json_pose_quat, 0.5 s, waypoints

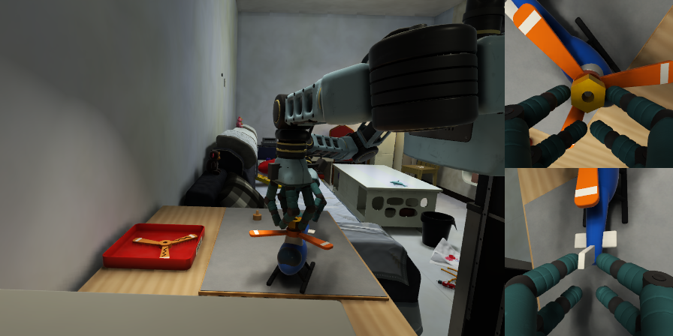R 330 -151 853, -3 62 -79, 90 -33 -30, 13, tips 19 -15 131, 19 15 131, -19 15 131, -19 -15 131. L 409 10 895, 0 0 -100, -44 90 0, 32, tips 18 24 131, 19 -25 131, -19 -9 126, -19 9 127. Base. Camera 516 612 1114, -5 -98 -18, -100 5 3
{"right": {"position": [0.330, -0.151, 0.853], "rotation": [0.286, -0.800, -0.503, -0.160], "gripper": 0.013, "thumb": [0.019, -0.015, 0.131], "index": [0.019, 0.015, 0.131], "middle": [-0.019, 0.015, 0.131], "ring": [-0.019, -0.015, 0.131]}, "left": {"position": [0.409, 0.010, 0.895], "rotation": [0.000, -0.228, 0.974, 0.000], "gripper": 0.032, "thumb": [0.018, 0.024, 0.131], "index": [0.019, -0.025, 0.131], "middle": [-0.019, -0.009, 0.126], "ring": [-0.019, 0.009, 0.127]}, "base": [0.000, 0.000, 0.000]}

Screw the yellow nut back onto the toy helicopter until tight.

{"right": {"position": [0.330, -0.151, 0.854], "rotation": [0.285, -0.802, -0.500, -0.161], "thumb": [0.019, -0.014, 0.131], "index": [0.019, 0.015, 0.132], "ring": [-0.019, -0.014, 0.131]}, "left": {"position": [0.400, 0.020, 0.895], "rotation": [0.000, -0.525, 0.851, 0.001], "gripper": 0.044, "thumb": [0.018, 0.030, 0.131], "index": [0.019, -0.030, 0.131], "middle": [-0.019, -0.028, 0.130], "ring": [-0.019, 0.028, 0.131]}}
